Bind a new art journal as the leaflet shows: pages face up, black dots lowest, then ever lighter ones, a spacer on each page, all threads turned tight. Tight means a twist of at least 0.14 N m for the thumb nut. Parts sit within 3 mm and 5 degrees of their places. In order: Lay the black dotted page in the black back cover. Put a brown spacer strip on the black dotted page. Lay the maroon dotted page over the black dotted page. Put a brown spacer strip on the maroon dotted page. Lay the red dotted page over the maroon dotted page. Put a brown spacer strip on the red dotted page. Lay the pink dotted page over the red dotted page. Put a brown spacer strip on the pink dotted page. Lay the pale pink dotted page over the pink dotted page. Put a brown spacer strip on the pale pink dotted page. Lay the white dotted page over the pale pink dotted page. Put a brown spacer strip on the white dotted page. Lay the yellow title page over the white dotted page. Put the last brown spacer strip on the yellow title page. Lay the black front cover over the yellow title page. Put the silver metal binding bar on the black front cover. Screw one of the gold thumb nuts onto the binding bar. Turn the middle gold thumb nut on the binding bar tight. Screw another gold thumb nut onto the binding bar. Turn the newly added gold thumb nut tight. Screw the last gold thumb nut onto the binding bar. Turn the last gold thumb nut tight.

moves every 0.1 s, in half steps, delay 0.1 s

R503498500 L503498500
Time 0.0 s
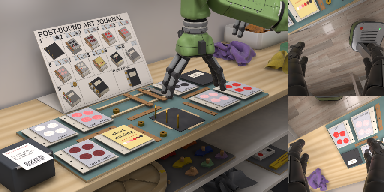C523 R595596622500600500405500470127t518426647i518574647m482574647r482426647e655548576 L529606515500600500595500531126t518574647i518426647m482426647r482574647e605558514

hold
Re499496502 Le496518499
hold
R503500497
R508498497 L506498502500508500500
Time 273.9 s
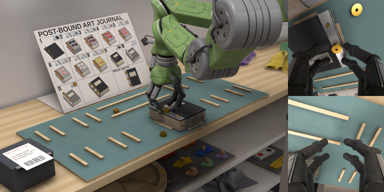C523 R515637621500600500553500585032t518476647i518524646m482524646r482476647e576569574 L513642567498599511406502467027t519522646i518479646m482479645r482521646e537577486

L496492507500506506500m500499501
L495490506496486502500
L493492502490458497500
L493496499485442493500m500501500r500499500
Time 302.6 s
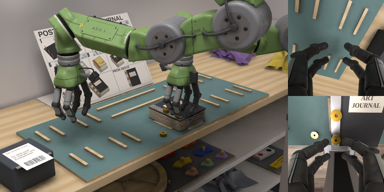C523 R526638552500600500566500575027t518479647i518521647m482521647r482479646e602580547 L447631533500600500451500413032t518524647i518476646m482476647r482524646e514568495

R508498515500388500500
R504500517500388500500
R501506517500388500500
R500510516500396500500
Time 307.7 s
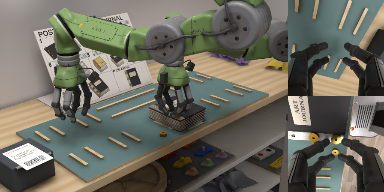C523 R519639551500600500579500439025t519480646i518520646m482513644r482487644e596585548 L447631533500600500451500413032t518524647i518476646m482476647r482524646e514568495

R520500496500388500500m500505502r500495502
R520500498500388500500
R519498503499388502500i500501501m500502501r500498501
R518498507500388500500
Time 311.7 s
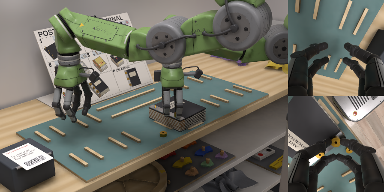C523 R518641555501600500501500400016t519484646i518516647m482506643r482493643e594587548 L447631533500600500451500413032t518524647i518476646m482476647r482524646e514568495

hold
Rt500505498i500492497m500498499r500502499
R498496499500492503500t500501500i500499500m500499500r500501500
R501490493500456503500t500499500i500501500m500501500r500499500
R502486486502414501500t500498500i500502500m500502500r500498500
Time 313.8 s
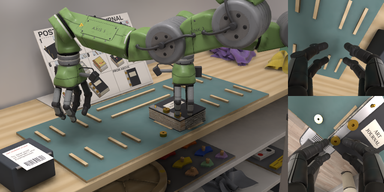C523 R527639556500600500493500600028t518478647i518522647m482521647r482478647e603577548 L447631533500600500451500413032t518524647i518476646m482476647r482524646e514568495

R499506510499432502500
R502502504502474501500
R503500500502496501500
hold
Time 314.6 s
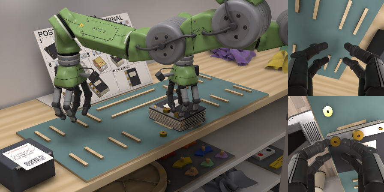C523 R526640557500600500454500589021t518482647i518518647m482518647r482481647e603576548 L447631533500600500451500413032t518524647i518476646m482476647r482524646e514568495

R501504498500508500500t500502499i500497499m500498499r500502499
R505502494500544500500t500505498i500492497m500494498r500506498
R506502487500584500500t500508496i500487494m500490495r500510495
R504500483500608500500t500509497i500487495m500490496r500510496
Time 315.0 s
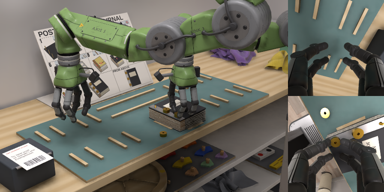C523 R526641556500600500473500596018t518483646i518516647m482513645r482486645e603576548 L447631533500600500451500413032t518524647i518476646m482476647r482524646e514568495

R503500481500612500500i500487495
R500500482500612500500
R496500483499612502500
R492500485499612502500
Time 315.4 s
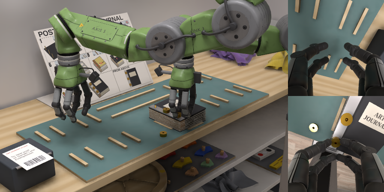C523 R526641553500600500550500587017t518484646i518516646m482507643r482493643e603579548 L447631533500600500451500413032t518524647i518476646m482476647r482524646e514568495

R489500485500612500500
R486498488498612499500
R484498491498612499500
R483500496500612500500
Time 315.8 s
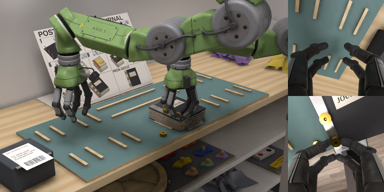C523 R523641551500600500597500524017t518484646i518516646m482507643r482493643e601582547 L447631533500600500451500413032t518524647i518476646m482476647r482524646e514568495

R483500498500612500500
R483498504499612502500
R485498508499612502500
R488500511500612500500
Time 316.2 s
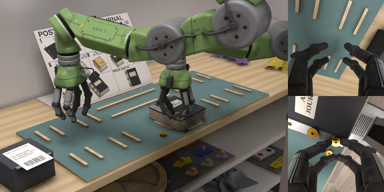C523 R520641551500600500585500447016t518484646i518516646m482507643r482493643e597584548 L447631533500600500451500413032t518524647i518476646m482476647r482524646e514568495

R488500514500612500500
R493498515500612500500
R497498516502604501500
R499500510500568500500
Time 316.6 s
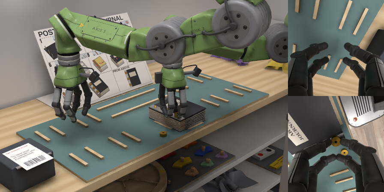C523 R518641554500600500522500402016t518484646i518516646m482507643r482493643e594586548 L447631533500600500451500413032t518524647i518476646m482476647r482524646e514568495

R499500504500528500500
hold
hold
R500498500t500505498i500490497m500499500r500501500
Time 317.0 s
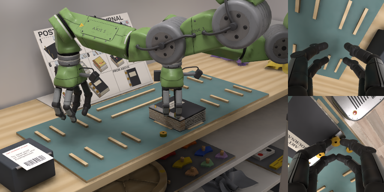C523 R518641555500600500500500400016t518484646i518516646m482507643r482493643e594587549 L447631533500600500451500413032t518524647i518476646m482476647r482524646e514568495

R501496498500490500500t500502499i500497499
R501492493500454500500t500499500i500501500m500501500r500499500
R503488487502414501500t500499500i500501500m500501500r500499500
R509488484502392501500t500498500i500501500m500502500r500498500
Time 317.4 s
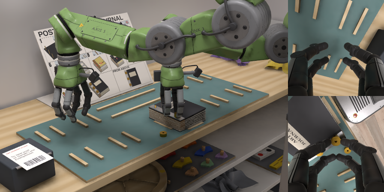C523 R517640554500600500521500402019t518483646i518517647m482507643r482492643e594587548 L447631533500600500451500413032t518524647i518476646m482476647r482524646e514568495

R513492485500388500500t500497500i500502500m500503500r500497500
R515496486500388500500t500496500i500504500m500508501r500493501
R516498490500388500500m500510502r500491502
R519500493500388500500m500509503r500491503
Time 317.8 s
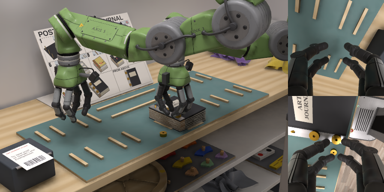C523 R520639551500600500585500447025t518480646i518520647m482512643r482488643e596585548 L447631533500600500451500413032t518524647i518476646m482476647r482524646e514568495

R518498497500388500500m500507503r500493503
R520498501500388500500
R520500504500388500500r500497501
R519500506500388500500
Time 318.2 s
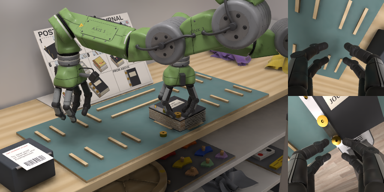C523 R523639551500600500597500524027t518479646i518521647m482520647r482480646e600583547 L447631533500600500451500413032t518524647i518476646m482476647r482524646e514568495

R516498509500388500500m500501500
R514498512500388500500
R511500515500388500500
R508500515500388500500
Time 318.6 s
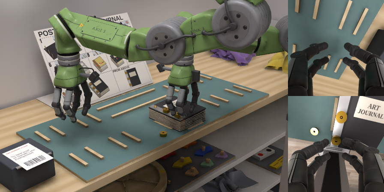C523 R526639553500600500550500587027t518479646i518521647m482521647r482479647e603580548 L447631533500600500451500413032t518524647i518476646m482476647r482524646e514568495

R507500516500388500500
R501504517500388500500
R497510516500396500500
R498508509500434500500
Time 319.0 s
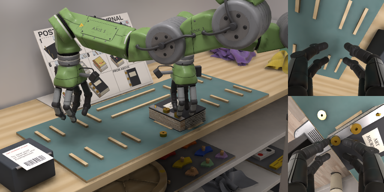C523 R526640556500600500473500596027t518479646i518521647m482521647r482479647e603578548 L447631533500600500451500413032t518524647i518476646m482476647r482524646e514568495

R502502504500474500500
hold
hold
R503500500t500502500i500497500m500497500r500503500
R503502500t500504500i500495500m500495500r500505500
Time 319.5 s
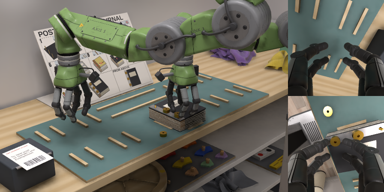C523 R526640557500600500454500589027t518479646i518521647m482521647r482479647e603577548 L447631533500600500451500413032t518524647i518476646m482476647r482524646e514568495

R503502500i500495500m500495500r500505500
R503502497500506500500t500504500i500495500m500495500r500505500
R504502493502544501500t500502500i500497499m500497499r500503499
R506502487502586501500t500505498i500492497m500493497r500507497
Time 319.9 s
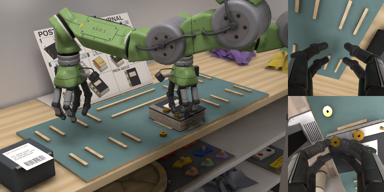C523 R526641557500600500458500591019t518482647i518517647m482516647r482484647e603577548 L447631533500600500451500413032t518524647i518476646m482476647r482524646e514568495

R506500484500608500500t500508496i500487494m500489495r500511495
R503500481500612500500
R497498482500612500500t500509497i500487495m500492497r500508497
R493498484499612502500m500496499r500504499
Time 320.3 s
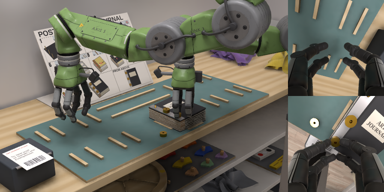C523 R527641554500600500532500595016t518484645i518515646m482507643r482493643e604580548 L447631533500600500451500413032t518524647i518476646m482476647r482524646e514568495

R490498487499612502500
R489498488500612500500
R487498491500612500500
R484498494500612500500
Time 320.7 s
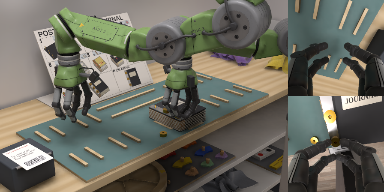C523 R524641551500600500590500543016t518484646i518515646m482506643r482493643e602583548 L447631533500600500451500413032t518524647i518476646m482476647r482524646e514568495

R483498498500612500500
R483498501500612500500
R485498505500612500500
R485498508502612501500
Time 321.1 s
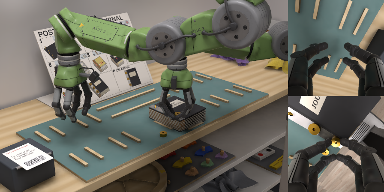C523 R521641551500600500594500465016t518484646i518516646m482506643r482493643e598585548 L447631533500600500451500413032t518524647i518476646m482476647r482524646e514568495

R488498511502612501500
R490498515500612500500
R494498516500612500500
R497498516500604500500
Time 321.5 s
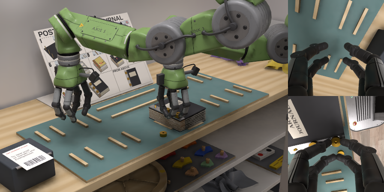C523 R518641553500600500540500408016t518484646i518516646m482506643r482493643e595587548 L447631533500600500451500413032t518524647i518476646m482476647r482524646e514568495

R499500510500568500500
hold
R502498501502504501500
hold
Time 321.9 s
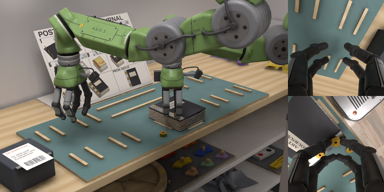C523 R518641555500600500501500400016t518484646i518516646m482506643r482493643e594588549 L447631533500600500451500413032t518524647i518476646m482476647r482524646e514568495

hold
Rt500505498i500489496m500497499r500502499
R501496498500492500500t500502500i500496499m500499500r500501500
R504492493500454500500t500499500i500501500m500501500r500499500
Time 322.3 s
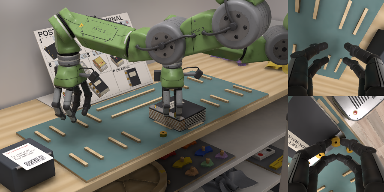C523 R518641555500600500501500400016t518484646i518516646m482507643r482493643e594588549 L447631533500600500451500413032t518524647i518476646m482476647r482524646e514568495

R503488487500412500500t500499500i500501500m500501500r500499500
R509488484500390500500t500498500i500502500m500502500r500498500
R513492485500386500500t500497500i500502500m500503500r500497500
R517496486500384500500t500496500i500503500m500509501r500492501
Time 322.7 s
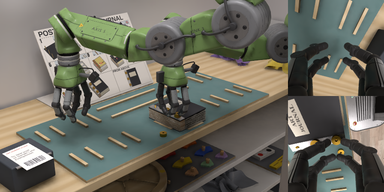C523 R518639553500600500559500419020t518482646i518518647m482508643r482492643e595586548 L447631533500600500451500413032t518524647i518476646m482476647r482524646e514568495

R518498489500384500500i500503500m500510502r500490502
R519500493500384500500m500509502r500491502
R518500497500386500500m500506502r500493502
R520498501500386500500m500504501
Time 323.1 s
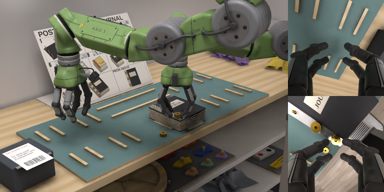C523 R522639551500600500599500489027t518479646i518521647m482518645r482482645e598584548 L447631533500600500451500413032t518524647i518476646m482476647r482524646e514568495

R520498504500386500500m500503501
R518500507500384500500
R515500510500384500500
R514500515500384500500
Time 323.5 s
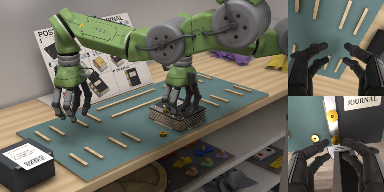C523 R525639552500600500576500565027t518479646i518521647m482521646r482479646e602582547 L447631533500600500451500413032t518524647i518476646m482476647r482524646e514568495

R511500515500386500500
R507504516500386500500
R504508517500392500500
R504508511500430500500
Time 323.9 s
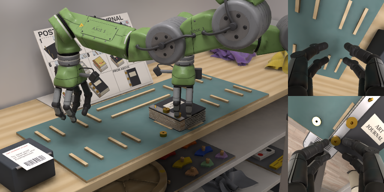C523 R527640555500600500505500600027t518479646i518521647m482521646r482479646e603580548 L447631533500600500451500413032t518524647i518476646m482476647r482524646e514568495

hold
hold
R501498498500500500500
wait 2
R501502498t500502500i500497500m500498500r500501500
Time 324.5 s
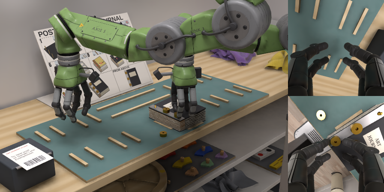C523 R527640556500600500483500599027t518479646i518521647m482521646r482479646e603579548 L447631533500600500451500413032t518524647i518476646m482476647r482524646e514568495

Rt500504500i500495500m500496500r500504500
R501502498i500495500
R501502498499508502500t500504500i500495500m500495500
R502502491500546500500t500504500i500500499m500496500r500504500
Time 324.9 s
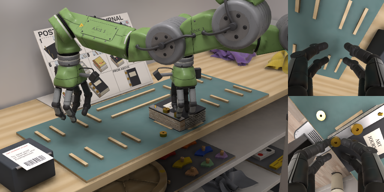C523 R526641556500600500484500599020t518482646i518518647m482518646r482482646e603579548 L447631533500600500451500413032t518524647i518476646m482476647r482524646e514568495

R502500486500588500500t500501499i500496498m500498499r500502499
R499500483502610501500t500504498i500491496m500494497r500506497
R496500483502614501500t500507497i500486495m500490496r500510496
R493498484500614500500m500490496
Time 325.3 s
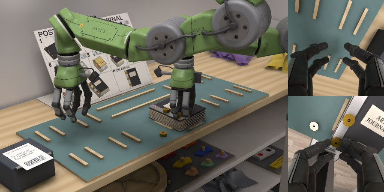C523 R526641553500600500544500590018t518483646i518517646m482513645r482487644e603581548 L447631533500600500451500413032t518524647i518476646m482476647r482524646e514568495

R489498485500614500500t500508497i500486495r500507498
R486498488500616500500m500497499
R485498493499616502500
R484498494499616502500
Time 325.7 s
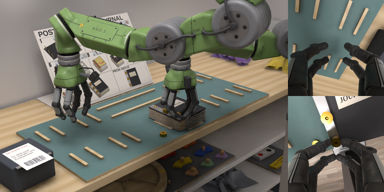C523 R523641551500600500596500529017t518484646i518516646m482507643r482493643e601584547 L447631533500600500451500413032t518524647i518476646m482476647r482524646e514568495

R483498498500614500500
R485498503500614500500
R485498505500616500500
R487498510500616500500
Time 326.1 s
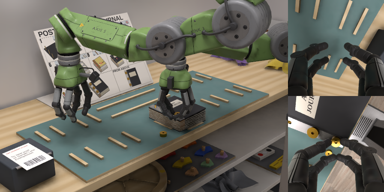C523 R520641551500600500587500450016t518484646i518516646m482507643r482493643e597586548 L447631533500600500451500413032t518524647i518476646m482476647r482524646e514568495

R488498511500616500500
R491498513500616500500
R495498515502608501500
R498498511502570501500t500509497i500488496
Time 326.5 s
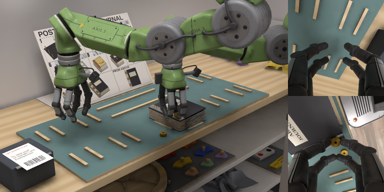C523 R518641554501600500522500402016t518483646i518515646m482507643r482493643e594588548 L447631533500600500451500413032t518524647i518476646m482476647r482524646e514568495

hold
hold
hold
Rt500505498i500494498m500499499r500501499
R500496497499492502500t500500499i500499500m500499500r500501500
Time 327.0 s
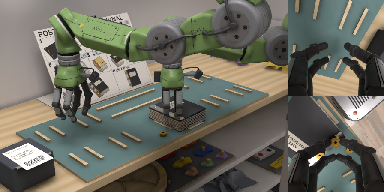C523 R518641555500600500501500400016t518483646i518515646m482507643r482493643e594588548 L447631533500600500451500413032t518524647i518476646m482476647r482524646e514568495

R501492493499456502500t500499500i500501500m500501500r500499500
R503488487500414500500t500499500i500502500m500502500r500498500
R506488484500392500500t500498500i500502500m500503500r500497500
R511492484500388500500t500497500i500504500m500506501r500494501
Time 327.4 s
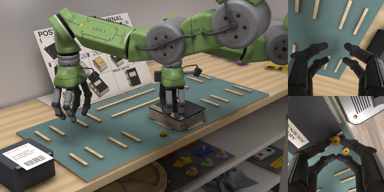C523 R518640554500600500530500405019t518482646i518517646m482508643r482492643e594587548 L447631533500600500451500413032t518524647i518476646m482476647r482524646e514568495

R516494487502388501500m500509502r500491502
R518498492502388501500i500503500m500509503r500491503
R518498494500388500500t500499501m500508503r500492503
R518500497500388500500
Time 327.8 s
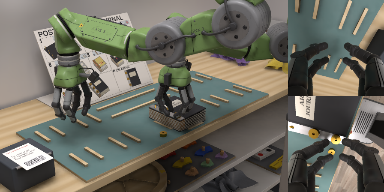C523 R520639551500600500590500456026t518479646i518520646m482516644r482484644e597586548 L447631533500600500451500413032t518524647i518476646m482476647r482524646e514568495

R520500498500388500500m500503501r500497501
R520500501500388500500
R518498507500388500500
R516498511500388500500m500501500r500499500
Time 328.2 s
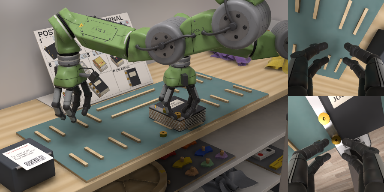C523 R523639551500600500594500534027t518479647i518521646m482520646r482480646e600584547 L447631533500600500451500413032t518524647i518476646m482476647r482524646e514568495

R515498513500388500500
R512500513500388500500
R508500515500388500500e506480502 Le500502500
R504500517500388500500
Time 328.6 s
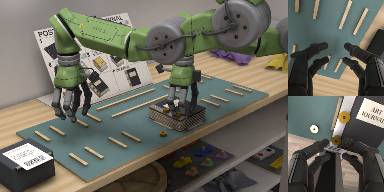C523 R526639553500600500541500591027t518479647i518521646m482521647r482479646e603581548 L447631533500600500451500413032t518524647i518476646m482476647r482524646e514568495

R501504517500388500500
R500510516500396500500
R499508510500432500500
hold
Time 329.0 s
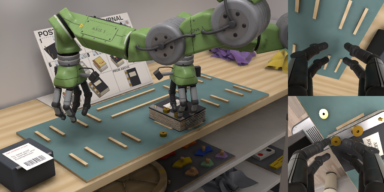C523 R526640557500600500465500594027t518479647i518521646m482521647r482479646e603578548 L447631533500600500451500413032t518524647i518476646m482476647r482524646e514568495

hold
R503498500502500501500
hold
hold
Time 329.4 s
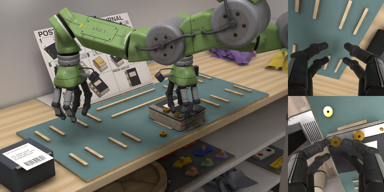C523 R526641557500600500454500589027t518479647i518521646m482521647r482479646e603578548 L447631533500600500451500413032t518524647i518476646m482476647r482524646e514568495

R501500498t500504500i500498500m500497500r500502500
R503502500t500506500i500495500m500495500r500504500
R503502500t500506500r500504500
R503502500499508502500t500504500i500495500m500495500r500504500
